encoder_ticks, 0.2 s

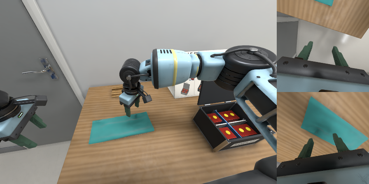R joints 127 19 -102 93 -80 81 27, 502 -48 104, 0 1 -100, -71 70 0, 60. L joints 121 65 -85 122 -84 96 -30, 421 301 146, 1 -1 -100, -100 -5 -1, 60. Torso joints 408. Base. Head -11 41. Camera 195 -16 482, 74 -14 -65, -19 -98 0
3494,2262,890,3110,1134,2967,2357,60,3420,2789,1084,3434,1093,3141,1704,60,408,0,0,2048,1923,2514

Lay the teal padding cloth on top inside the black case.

3508,2237,894,3117,1146,2969,2529,60,3421,2794,1085,3435,1097,3146,1700,60,408,0,0,2048,1925,2514
